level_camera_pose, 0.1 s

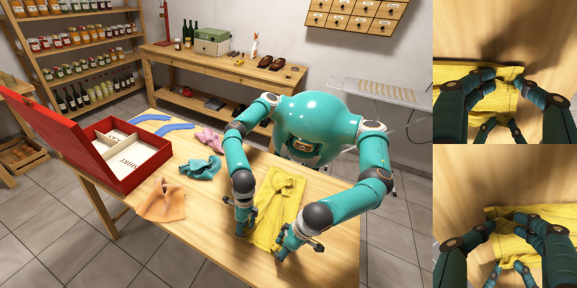R 139 692 375, 16 98 -9, 52 -1 85, 26, tips 0 -22 146, 12 21 147, -12 21 147. L 248 692 310, -15 98 9, -51 0 -86, 26, tips 0 22 146, 12 -21 146, -12 -21 146. Base. Camera 714, 3 63 78, 100 -5 0
R535673344516598491552499585026t500500500i500500500m500500500 L562673328485598509449500414026t500500500i500500500m500500500 B500500500

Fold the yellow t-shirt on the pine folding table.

R535674344516598491552499585026 L562674328485598509449500414027m500499500
